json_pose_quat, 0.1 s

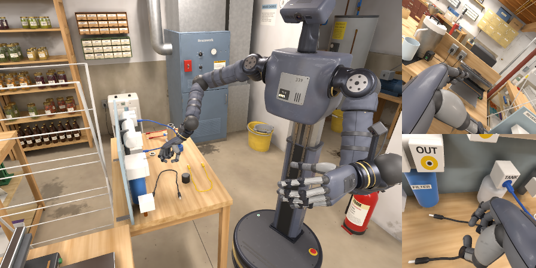R 510 -356 121, 29 31 -91, 60 -80 -8, 8, tips 17 31 106, 18 64 108, 6 44 74, -10 40 66, -21 39 59. L 578 265 425, 29 -93 -24, -96 -28 -9, 96, tips 15 12 123, 21 -106 124, 4 -106 125, -13 -107 122, -28 -104 102. Base. Camera 1037 471 766, -59 -67 -45, -75 67 -1
{"right": {"position": [0.510, -0.356, 0.121], "rotation": [0.104, -0.929, -0.301, -0.189], "gripper": 0.008, "thumb": [0.017, 0.031, 0.106], "index": [0.018, 0.064, 0.108], "middle": [0.006, 0.044, 0.074], "ring": [-0.010, 0.040, 0.066], "little": [-0.021, 0.039, 0.059]}, "left": {"position": [0.578, 0.265, 0.425], "rotation": [0.341, 0.612, -0.494, 0.515], "gripper": 0.096, "thumb": [0.015, 0.012, 0.123], "index": [0.021, -0.106, 0.124], "middle": [0.004, -0.106, 0.125], "ring": [-0.013, -0.107, 0.122], "little": [-0.028, -0.104, 0.102]}, "base": [0.000, 0.000, 0.000]}

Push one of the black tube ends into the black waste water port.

{"right": {"position": [0.510, -0.327, 0.100], "rotation": [0.089, -0.885, -0.420, -0.183], "thumb": [0.018, 0.031, 0.107], "ring": [-0.010, 0.041, 0.066], "little": [-0.021, 0.039, 0.060]}}
